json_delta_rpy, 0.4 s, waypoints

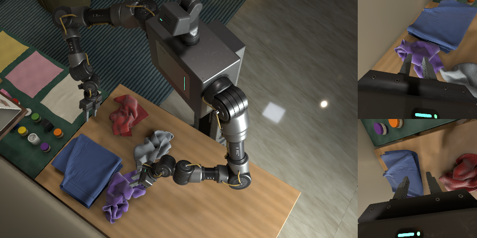R 472 -268 972, 39 15 -91, -85 -32 -42, 45. L 478 143 973, 67 -35 -66, -66 -68 -31, 28. Base. Camera 548 658 2482, -25 -38 -89, -81 59 -3

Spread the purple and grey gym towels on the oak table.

{"right": {"position": {"x": 0.3, "y": -0.5, "z": -0.2}}, "left": {"position": {"x": 38.3, "y": 24.7, "z": -24.1}, "rotation": {"roll": -20.2, "pitch": 11.7, "yaw": 8.3}}, "base": {"forward": -0.1, "left": 0.0, "turn_left": 0.0}}
